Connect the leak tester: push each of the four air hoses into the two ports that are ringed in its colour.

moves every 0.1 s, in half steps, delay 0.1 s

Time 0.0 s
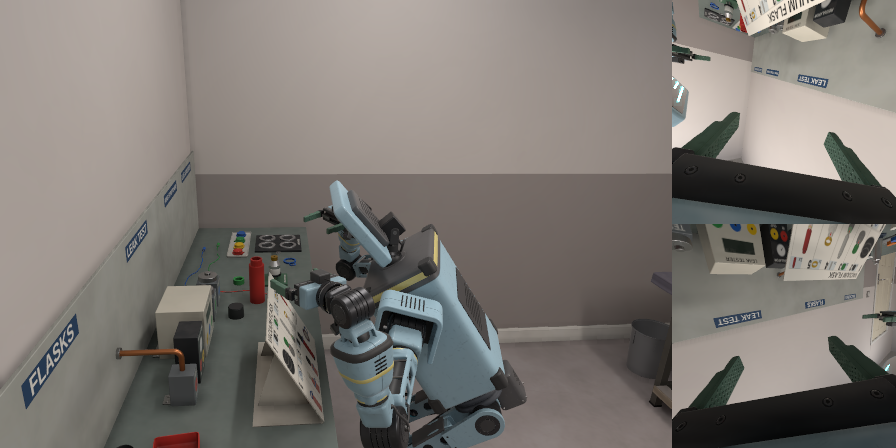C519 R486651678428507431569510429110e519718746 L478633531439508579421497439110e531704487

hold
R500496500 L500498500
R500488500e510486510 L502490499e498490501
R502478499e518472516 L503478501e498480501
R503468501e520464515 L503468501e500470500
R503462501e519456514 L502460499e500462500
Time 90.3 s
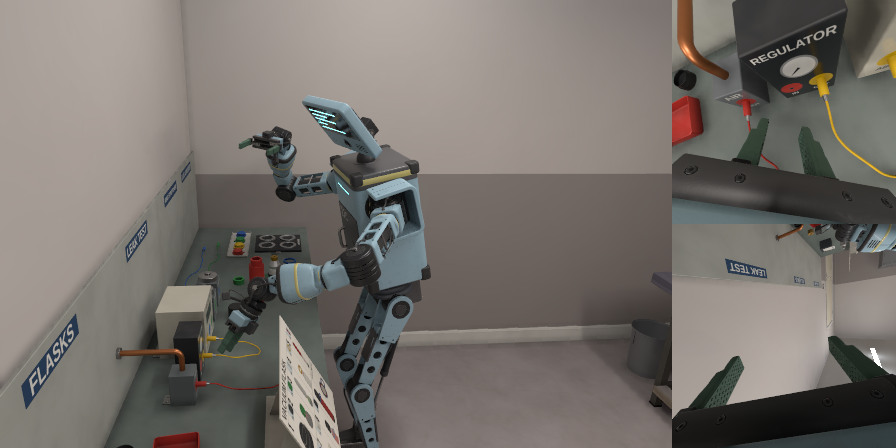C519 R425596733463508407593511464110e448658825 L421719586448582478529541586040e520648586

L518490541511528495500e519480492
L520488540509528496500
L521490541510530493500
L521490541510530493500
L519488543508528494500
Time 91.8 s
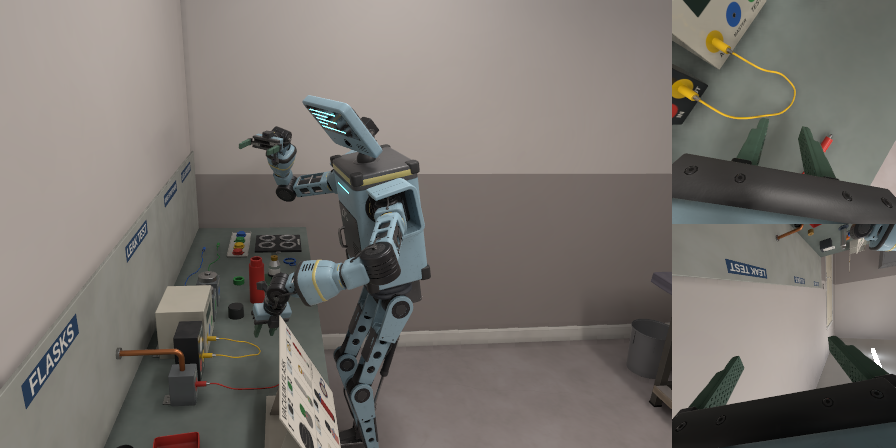C519 R425596733463508407593511464110e449658825 L448722613472590534590513542040e533645582

L557530512503528491500e506500498
L555530513503528491500
L552528513502526489500
L547526509502522492500
L536520507501518494500
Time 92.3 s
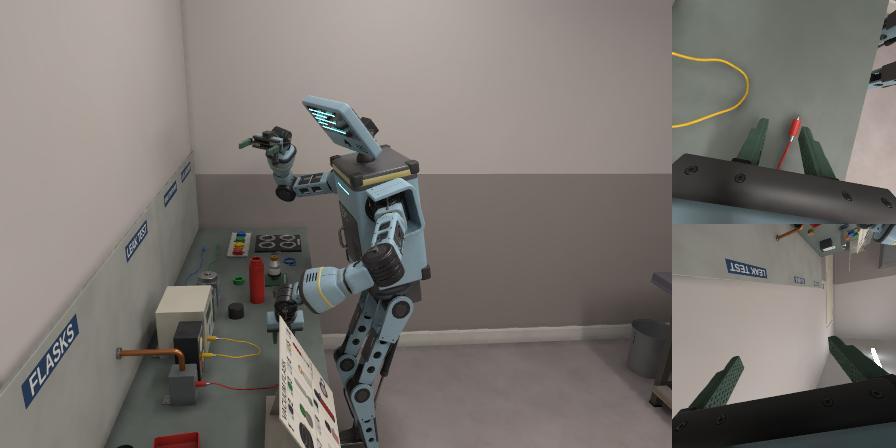C519 R425596733463508407593511464110e448658825 L462730616490590541598503518040e535646581

L525514505501512494500
L515508504499508496500
hold
hold
hold
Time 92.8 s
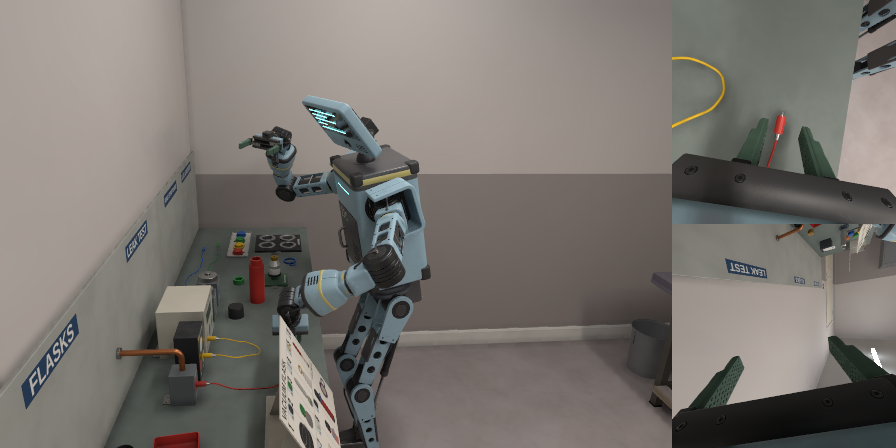C519 R425596733463508407593511464110e448658825 L467733617496591542600500509040e536647581

L499518496
L497536492
L496544491500498500500
L497540492
L499534496
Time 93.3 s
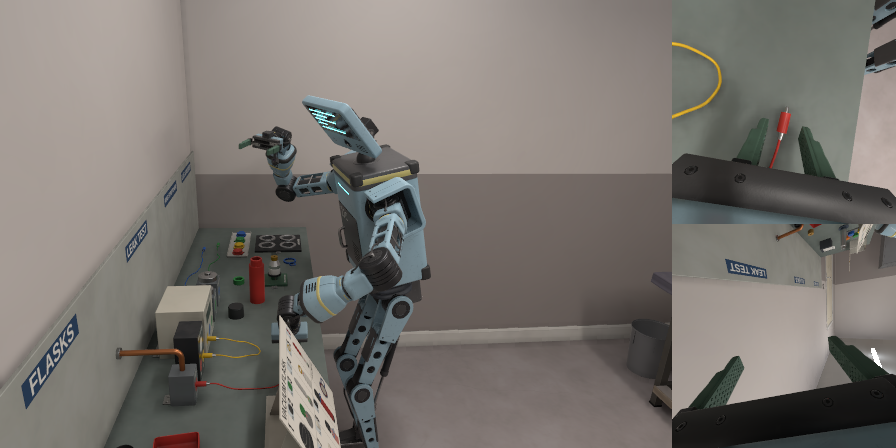C519 R425596733463508407593511464110e448658825 L467740616496591542599500510040e534649582

L499528498
L500516500
hold
L500508500500500500500
hold
hold
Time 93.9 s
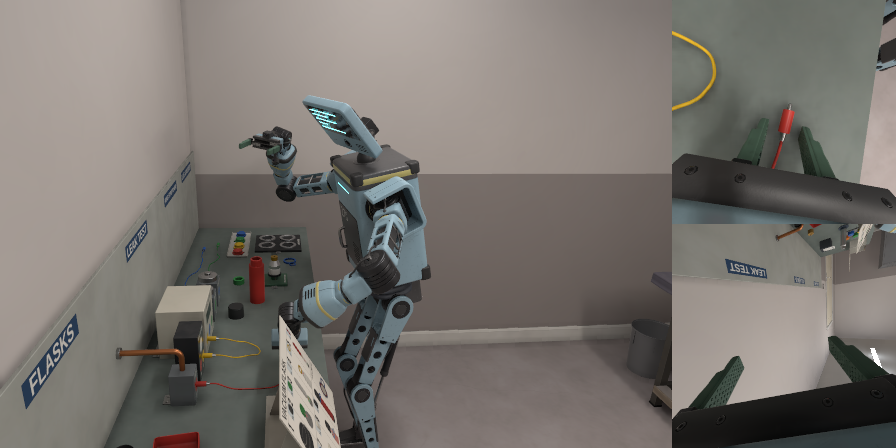C519 R425596734463508407593511464110e448658825 L467744615495591542599501510040e532652583

L500504500
L500502500500500500460
hold
hold
hold
hold
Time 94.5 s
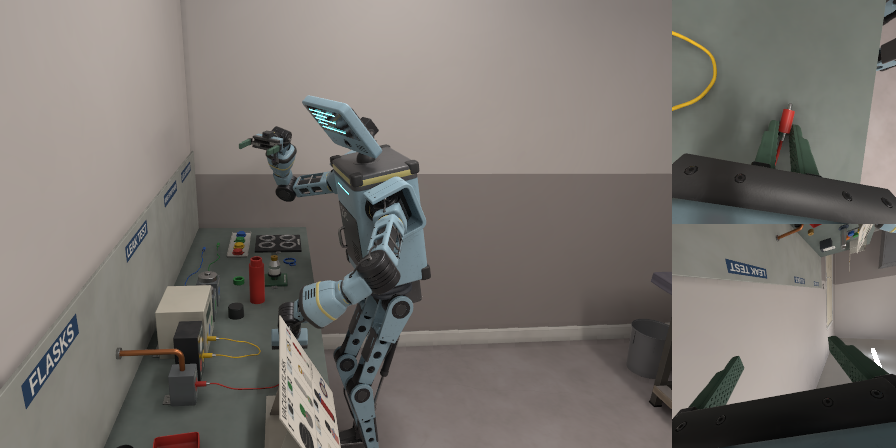C519 R425596733463508407593511464110e448658825 L467744615495591542599501510014e533652583

hold
L501500502
L501494502
L500482500
L494460495500494500500
L488442493499488498500e512472492
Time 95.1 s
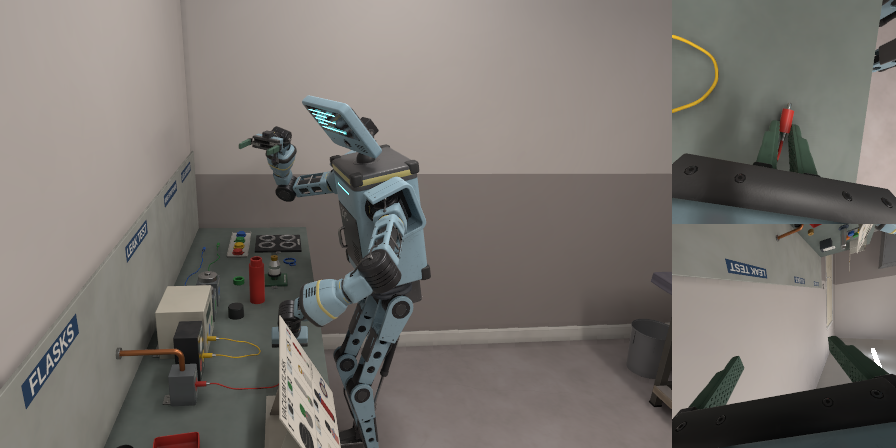C519 R425596733463508407593511464110e448658825 L467741615495591542599501511013e533651583

L482426491499482498500e514466493
L474416486500478500500
L465410480500470500500
L463414481502464499500
L459412479500462500500
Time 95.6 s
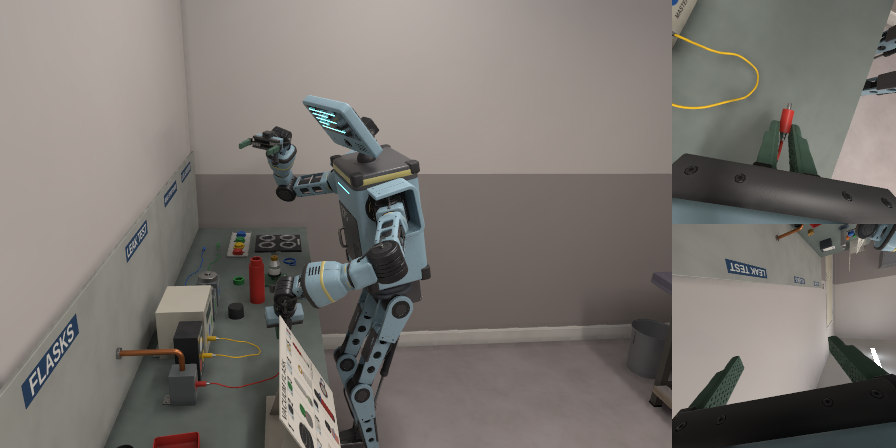C519 R425596733463508407593511464110e449658825 L460720612486591540595500532013e538643581

L458410478500464500500
L460414476500464500500
L460420476500462500500
L458430478500462500500
L458442478500462500500
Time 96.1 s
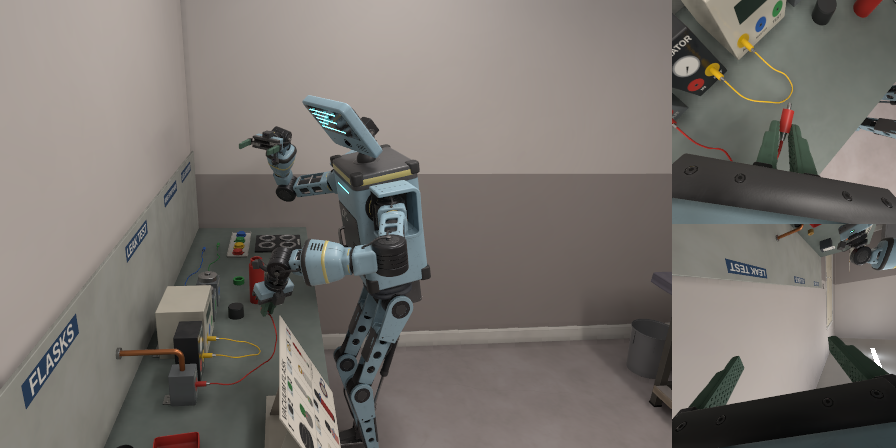C519 R425596733463508407593511464110e449658825 L449696606473591533578500563013e540638580

L460456476498462501500e484482501
L462464475500462500500
L462470475500464500500
L461476478500464500500
L460476476498462501500
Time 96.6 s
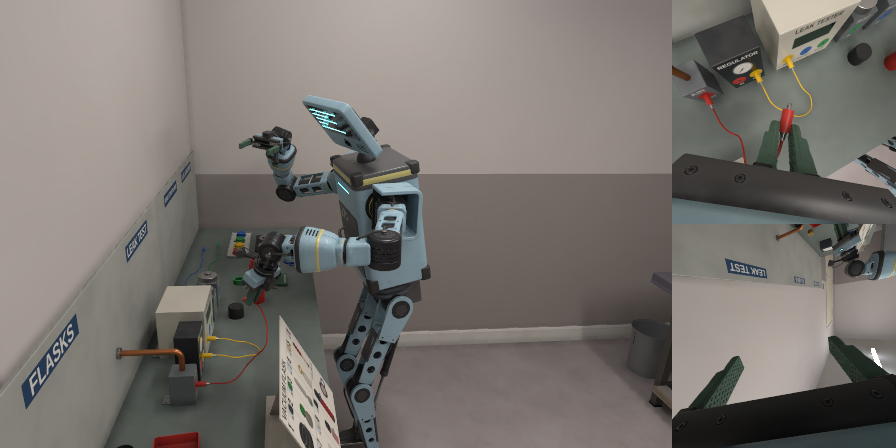C519 R425596733463508407593511464110e449658825 L438686599464591522551500586013e535634581

L462476475498462501500
L464478476499462498500
L465482478500464500500
L467496479498466501500
L472514483498472501500
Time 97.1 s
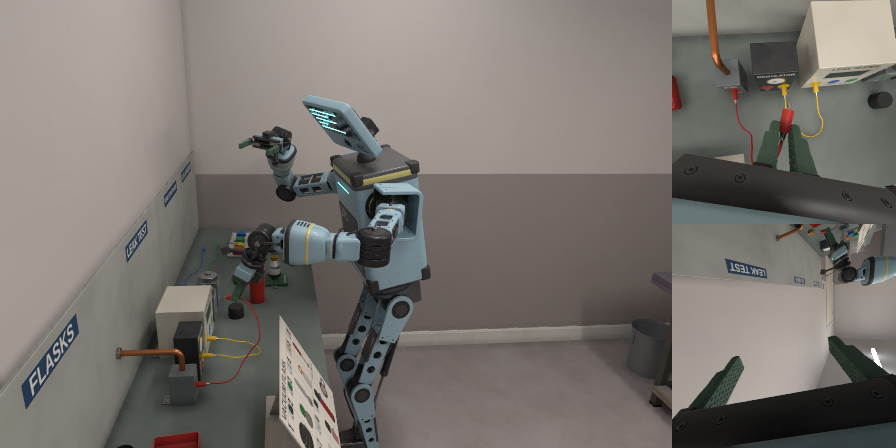C519 R425596733463508407593511464110e449658825 L428680593459591508518500598013e528633582

L479542487500476500500
L484564491500482500500
L489586495500486500500e486520505
L493602497500490500500e485524506
L496610498500492500500e483532507
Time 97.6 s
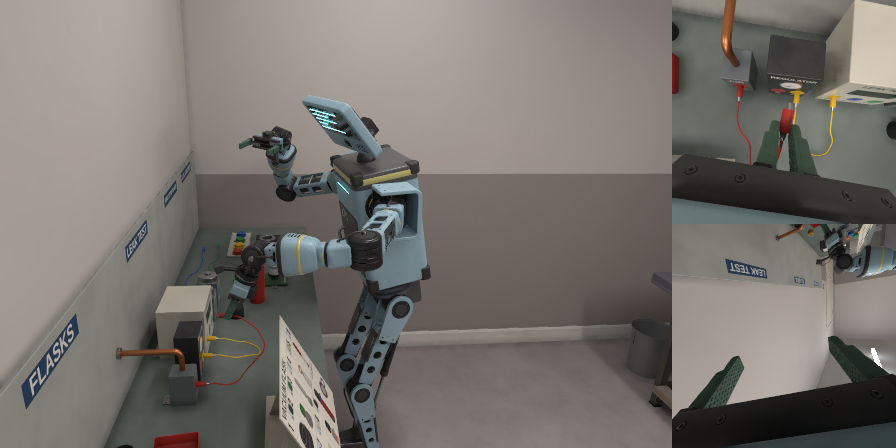C519 R425596733463508407593511464110e449658825 L423696590458591500500500600013e522636584

L496608498500492500500e481536508
L496606498498492501500e479538512
L496600501498492501500e477538516
L496582501501492502500e478534515
L498572501e482530512
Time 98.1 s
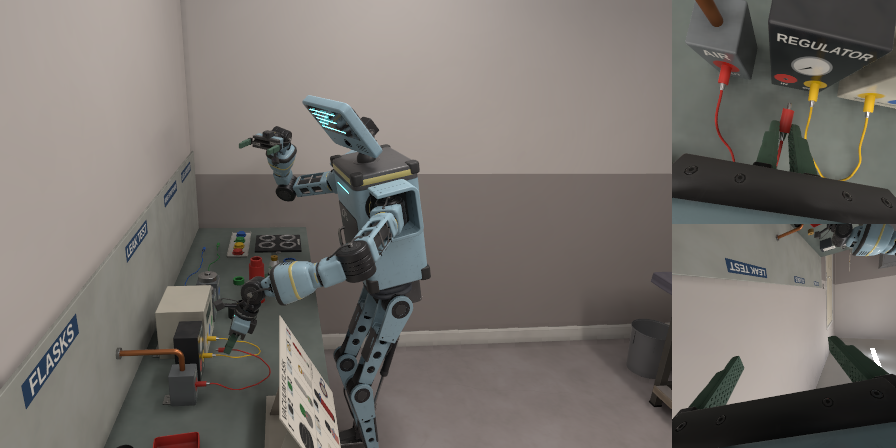C519 R425596733463507407593511464110e448658825 L422724590458591496492500600013e517646587

L499548498500498500500
L499524498498498501500
L500512500
hold
hold
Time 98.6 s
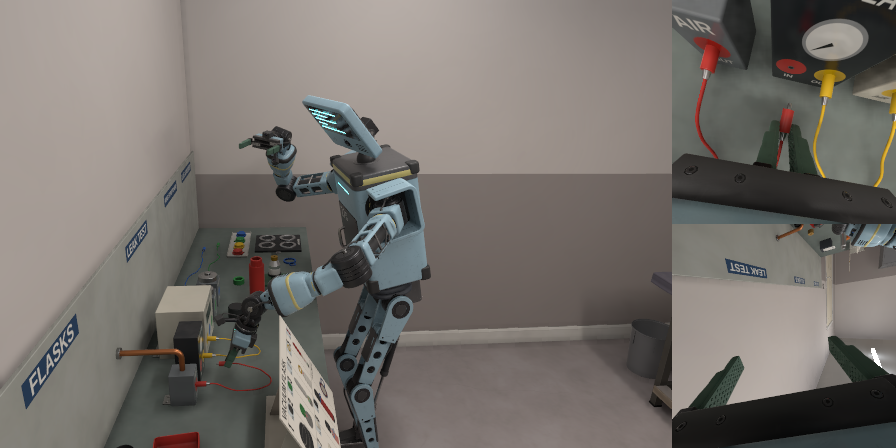C519 R425596733463508407593511464110e448658825 L421734589458591495490500599013e514651589

hold
L493498497
L484496494
L478494493
L476496492502498499500
L476496492
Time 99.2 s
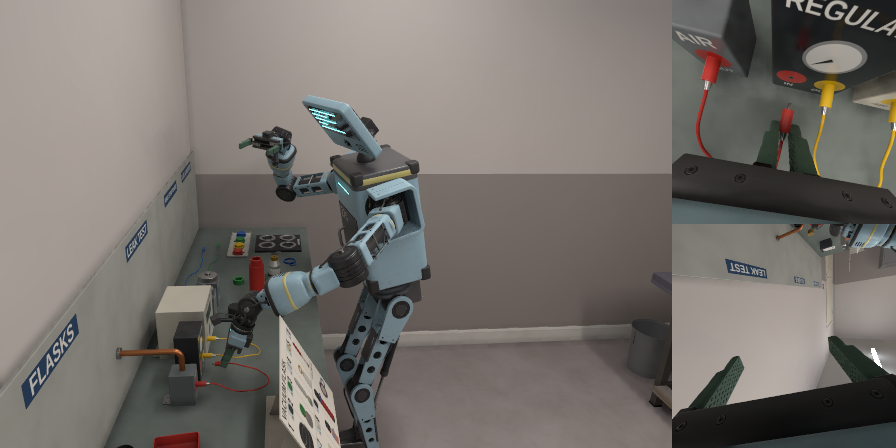C519 R425596733463508407593511464110e448658825 L418733588458591496490500599013e511651590

L477496491
L479498495
L483500497
L486500497
L487500499
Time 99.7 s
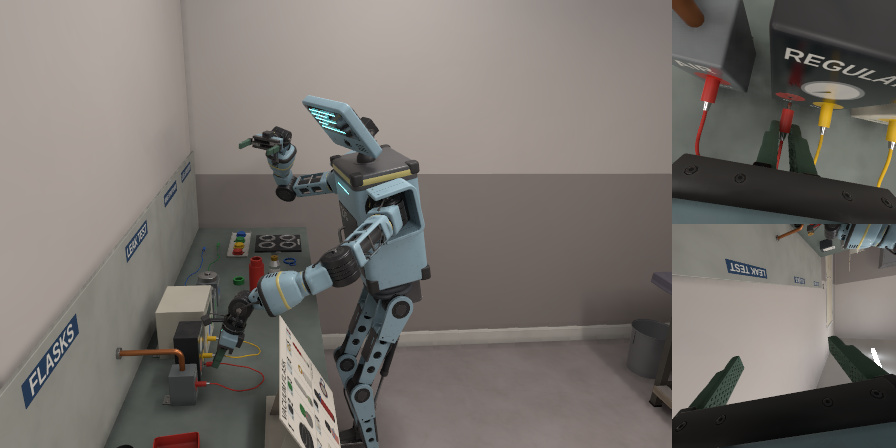C519 R425596733463508407593511464110e448658825 L412733587458591496489499599013e506653593

L487500499498500501500
L487500499
L486498500499500503500
L481496501499500506500
L477496501500500507500
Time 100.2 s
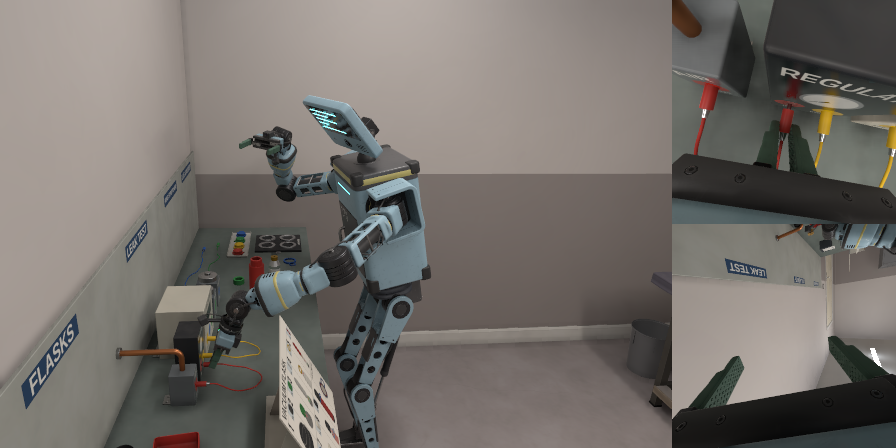C519 R426596733463508407593511464110e448658825 L410733586459591495489500599013e504653595

L472494502500500507500
L470494501500500510500
L465494502
L465492502
hold
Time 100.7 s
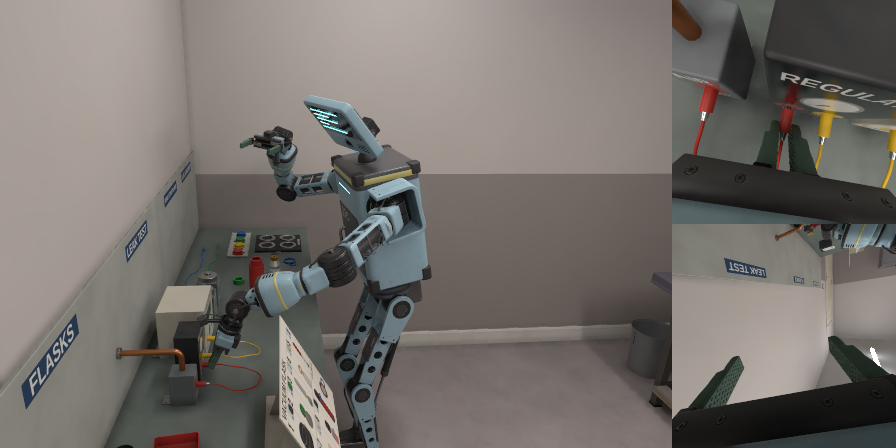C519 R426596734463507407593511464110e448658825 L410733586458591495489500599013e503654596

hold
hold
hold
L466492504
L465490505
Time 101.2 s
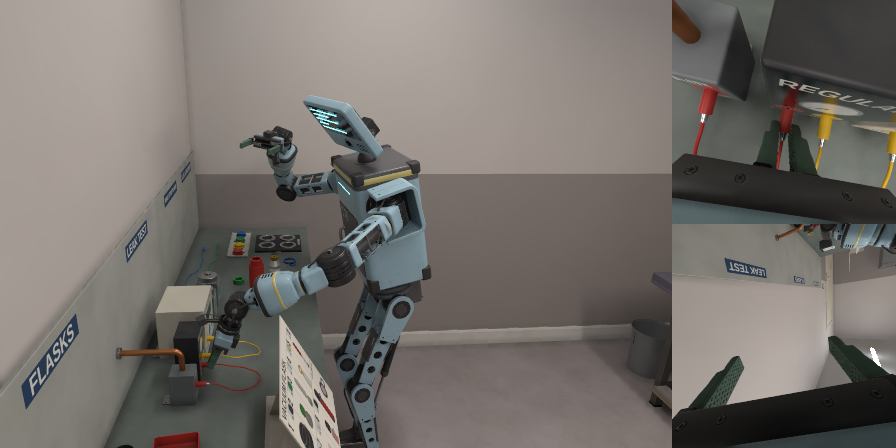C519 R426596734463507407593511464110e448658825 L409733586458591495489500599013e502654596

L465490505
L463490503499502513500
L465490505
hold
hold
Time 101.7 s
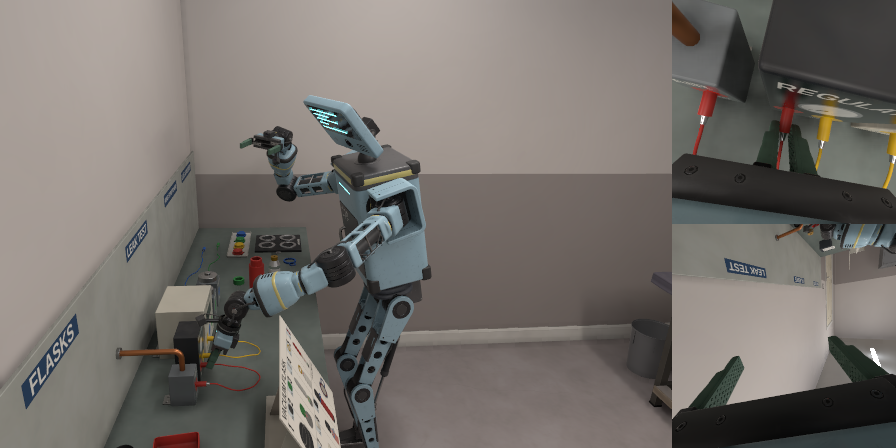C519 R426596733463507407593511464110e448658825 L409733586458590494489501599013e502654596

L476492504500500507500
L487494502501500504500
L494496502501500502500
L501498502502500499500
L501498502
L501498502
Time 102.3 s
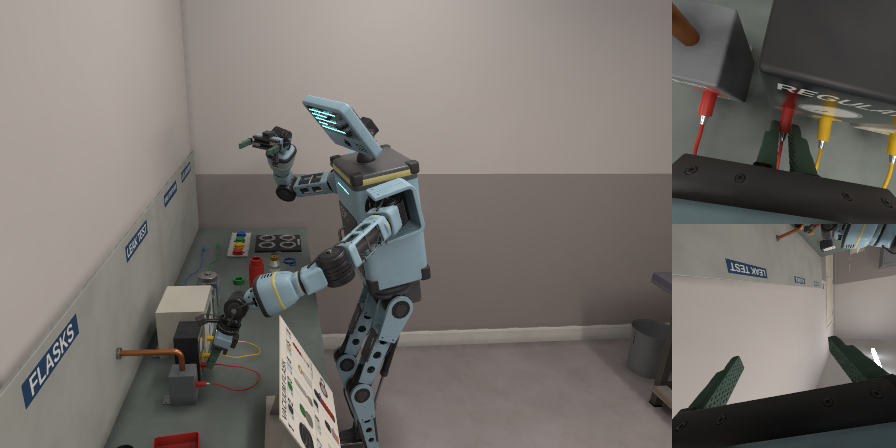C519 R425596733463508407593511464110e448658825 L409733586458591495489501599013e502654596

hold
hold
L503498501502502499518
hold
L503498501500500500500
hold
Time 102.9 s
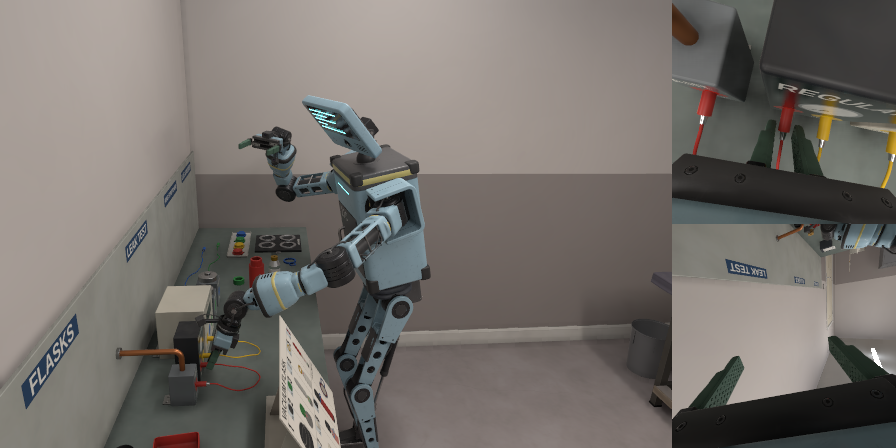C519 R425596733463508407593511464110e448658825 L409733586459591496489500599029e503654596

L500500500
hold
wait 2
L503492501
L506482501e506482491
L511466502
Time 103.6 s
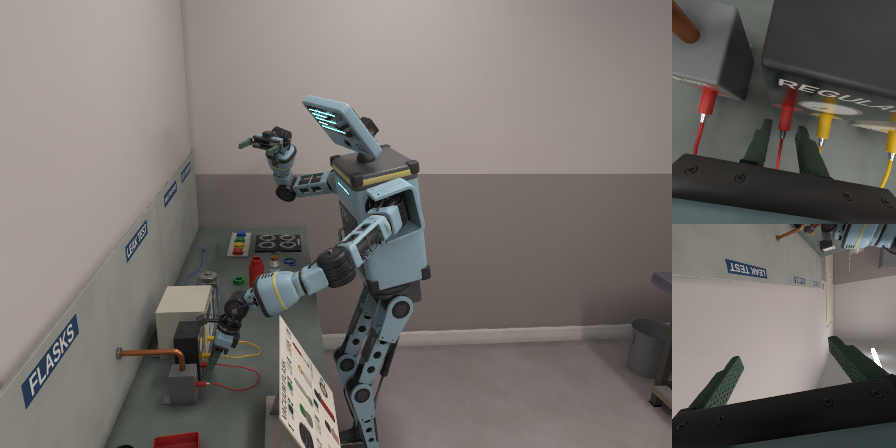C519 R425596733463508407593511464110e448658825 L409732586458591495489500599031e503654595

L516450506
L522434511499500503500
L525420519
L529414529499502506500
L530412537500502507500
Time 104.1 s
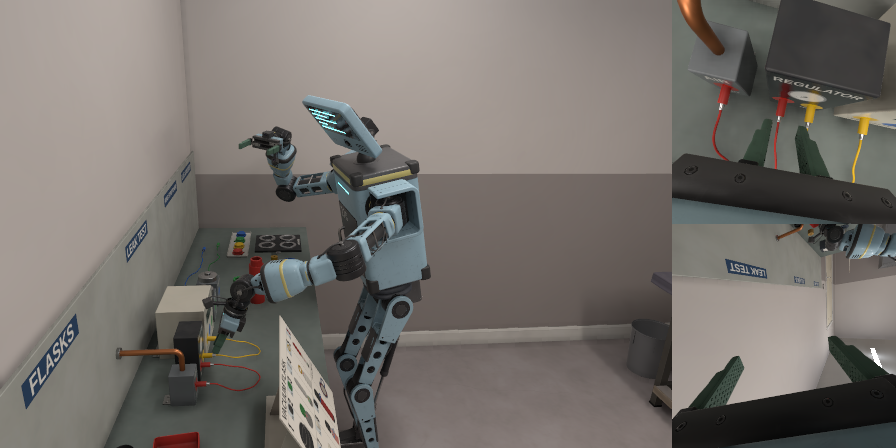C519 R425596733463508407593511464110e448658825 L414718589457590495489500599031e511645589

L532412544501502509500e548462477
L531414546500502510500
L531414549500502510500
L531416549498502508500
L530416547498502508500
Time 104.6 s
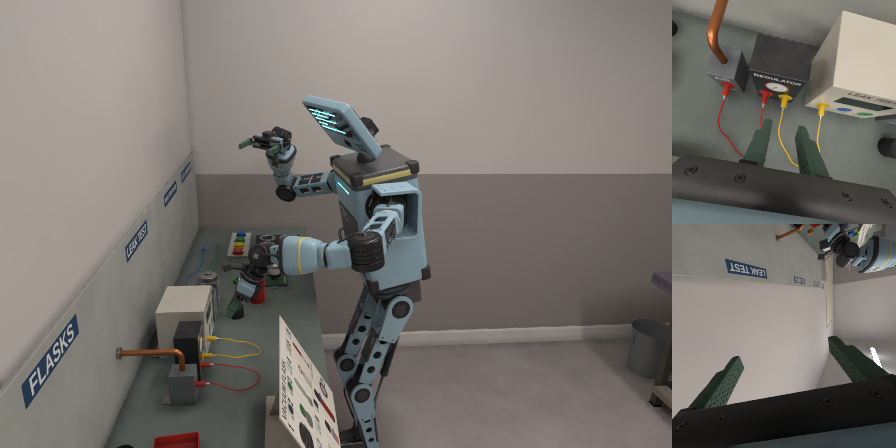C519 R425596733463508407593511464110e448658825 L423694601449586495491500600031e524636583

L529416550500502510500
L529416550500502510500
L531416549500502510500
L530418547501502509500e518474498
L528424544500502507500
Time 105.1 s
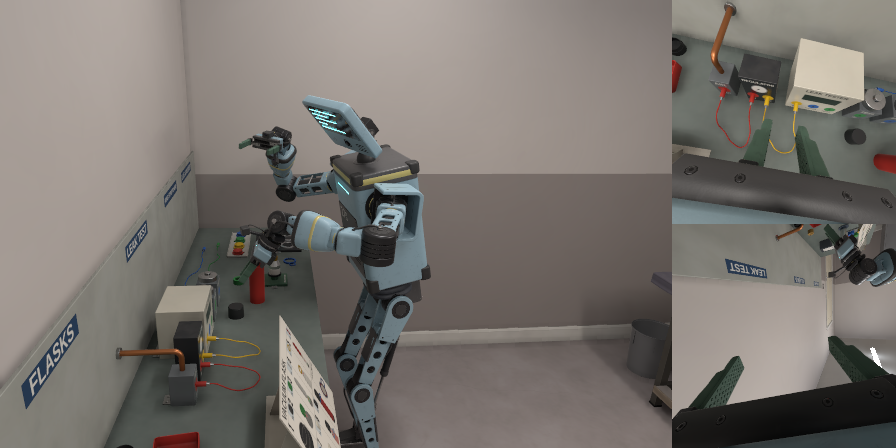C519 R425596733463508407593511464110e448658825 L432671614441581495492500600031e532631581

L522438536500502507500
L517452529499500506500
L511466519501500504500
L506478513
hold
